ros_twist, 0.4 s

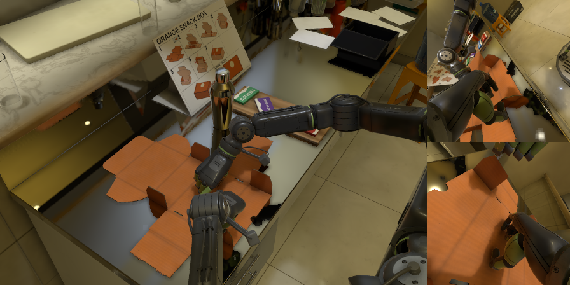R 582 -5 0, 25 1 -97, 3 100 2, 30, tips 15 16 107, 16 78 108, 6 44 74, -10 40 66, -22 39 60. L 446 109 76, 21 -1 -98, -1 100 -1, 16, tips 17 -24 106, 17 -68 108, 6 -44 74, -10 -40 66, -22 -39 59. Base. Camera 115 620 911, 43 -60 -67, -82 -58 -1

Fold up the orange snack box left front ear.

right_twist: {linear: {x: 0.000, y: 0.000, z: 0.000}, angular: {x: 0.00, y: 0.00, z: 0.00}}
right_gripper: {position: 0.031}
right_thumb: {thumb_x: 0.000, thumb_y: 0.000, thumb_z: 0.000}
right_index: {index_x: 0.000, index_y: 0.000, index_z: 0.000}
right_middle: {middle_x: 0.000, middle_y: 0.000, middle_z: 0.000}
right_ring: {ring_x: 0.000, ring_y: 0.000, ring_z: 0.000}
right_little: {little_x: 0.000, little_y: 0.000, little_z: 0.000}
left_twist: {linear: {x: 0.007, y: -0.001, z: -0.063}, angular: {x: 0.00, y: 0.00, z: 0.00}}
left_gripper: {position: 0.015}
left_thumb: {thumb_x: 0.000, thumb_y: -0.002, thumb_z: 0.003}
left_index: {index_x: -0.003, index_y: -0.006, index_z: 0.003}
left_middle: {middle_x: 0.000, middle_y: 0.000, middle_z: 0.001}
left_ring: {ring_x: 0.000, ring_y: 0.000, ring_z: 0.003}
left_little: {little_x: 0.002, little_y: 0.000, little_z: 0.001}
cmd_vel: {linear: {x: 0.000, y: 0.000}, angular: {z: 0.000}}
